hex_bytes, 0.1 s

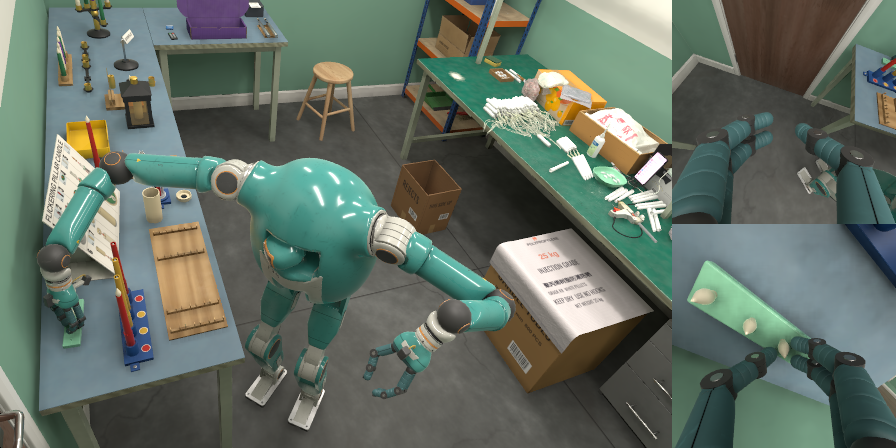R -576 1224 804, 0 99 -16, 86 -8 -50, 14, tips 0 -16 145, 12 15 146, -12 15 147. L 228 983 558, -61 73 -31, -57 -14 81, 24, tips 0 21 145, 12 -20 146, -12 -20 146. Base. Camera 1260, 10 67 73, 99 -14 0

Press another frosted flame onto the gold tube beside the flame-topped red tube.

800800800800800800F3880080D8008007F38008007F1800800800800800800800CFB800800800800800800800800800800800800
